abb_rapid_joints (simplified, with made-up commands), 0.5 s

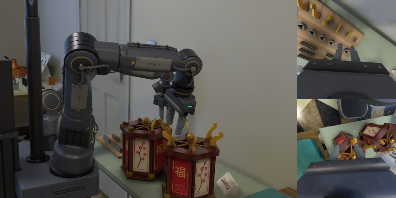R joints -64 -16 -80 93 -19 89 -15, 321 -408 292, 0 29 -96, 1 96 29, 48. L joints 5 59 33 56 -48 81 -125, 624 143 136, 0 0 -100, 46 -89 0, 25. Torso joints 447. Base. Camera -312 -1381 642, 47 85 -22, 88 -48 2
T_ROB_R: MoveAbsJ [-63.6,-16.4,-79.5,92.6,-18.9,89.4,-15.2], v10, fine, tool0;
T_ROB_R: g_MoveTo 48.0;
T_ROB_L: MoveAbsJ [5.5,59.4,33.4,55.9,-48.4,80.7,-124.9], v10, fine, tool0;
T_ROB_L: g_MoveTo 25.5;
Set_torso [446.9];
Set_base [0.0,0.0,0.0];

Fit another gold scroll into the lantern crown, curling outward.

T_ROB_R: MoveAbsJ [-63.6,-16.4,-79.6,92.6,-18.9,89.3,-15.2], v10, fine, tool0;
T_ROB_L: MoveAbsJ [3.6,58.2,26.5,57.2,-43.0,77.0,-78.3], v60, fine, tool0;
Set_base [-0.1,-0.1,0.0];
